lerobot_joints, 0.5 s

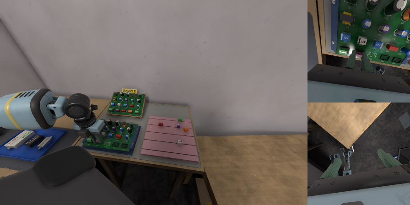R joints 132 80 -74 130 -69 110 -127, 340 -364 218, 0 0 -100, 0 -100 0, 110. L joints 102 101 -84 136 85 -80 60, 300 430 37, 1 0 -100, 41 -91 0, 18. Torso joints 385. Base. Head 32 36. Camera 195 45 472, 69 43 -59, 53 -85 0
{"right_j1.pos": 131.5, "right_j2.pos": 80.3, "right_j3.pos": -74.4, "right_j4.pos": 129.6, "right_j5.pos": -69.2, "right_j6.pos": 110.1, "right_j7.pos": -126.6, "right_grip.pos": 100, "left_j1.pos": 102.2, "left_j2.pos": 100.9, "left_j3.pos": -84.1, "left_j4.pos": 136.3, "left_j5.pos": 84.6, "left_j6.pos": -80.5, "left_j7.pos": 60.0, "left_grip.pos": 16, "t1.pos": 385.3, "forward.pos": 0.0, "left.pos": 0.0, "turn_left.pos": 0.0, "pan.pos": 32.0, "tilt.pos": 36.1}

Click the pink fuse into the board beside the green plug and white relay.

{"right_j1.pos": 131.6, "right_j2.pos": 80.4, "right_j3.pos": -74.3, "right_j4.pos": 129.6, "right_j5.pos": -69.1, "right_j6.pos": 110.1, "right_j7.pos": -126.6, "right_grip.pos": 100, "left_j1.pos": 102.1, "left_j2.pos": 100.9, "left_j3.pos": -84.0, "left_j4.pos": 136.3, "left_j5.pos": 84.7, "left_j6.pos": -80.5, "left_j7.pos": 60.1, "left_grip.pos": 8, "t1.pos": 385.0, "forward.pos": -0.1, "left.pos": -0.1, "turn_left.pos": 0.0, "pan.pos": 31.9, "tilt.pos": 36.1}
